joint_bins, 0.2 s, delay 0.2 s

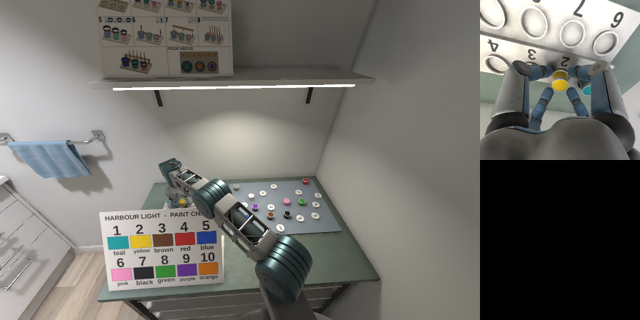R joints -16 -33 67 38 13 66 -25, 629 457 863, 16 5 -99, 46 88 12, 46, tips 0 -32 157, 32 0 157, 0 32 158, -32 0 157. Torso joints 578. Base. Camera 28 162 1566, 81 -1 -59, -2 -100 0

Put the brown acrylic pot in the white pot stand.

142 112 115 142 128 127 130 75 128 128 128 128 128 128 128 128 128 128 128 128 128 128 128 128
